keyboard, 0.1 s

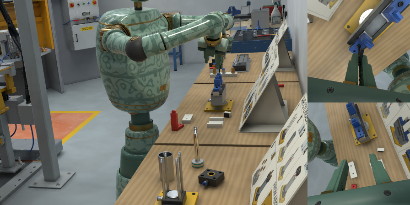R 212 347 1706, 5 79 61, 91 21 -35, 42. L 272 428 1972, -2 100 3, -97 -2 -25, 5. Base. Camera 610, -2 28 96, 100 9 0

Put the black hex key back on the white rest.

R> d3 r4 w15 L> r6 q2 x5
